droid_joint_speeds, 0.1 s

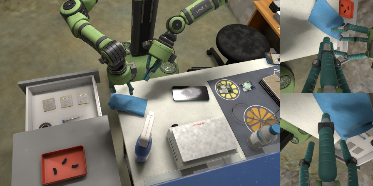R joints 76 46 -67 76 85 -98 -36, 545 -276 298, -3 14 -99, 90 -42 -9, 68. L joints 107 1 -117 89 62 -29 154, 546 -184 341, 48 -57 -67, 42 -52 74, 2. Torso joints 560. Camera 1010 -369 1051, -48 17 -86, 25 97 5

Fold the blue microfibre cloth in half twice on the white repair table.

[0.02, -0.23, -0.16, 0.06, -0.25, -0.08, 0.23, 0.34, 0.00, 0.00, 0.00, -0.01, 0.01, 0.00, -0.01, 1.00, 0.000]
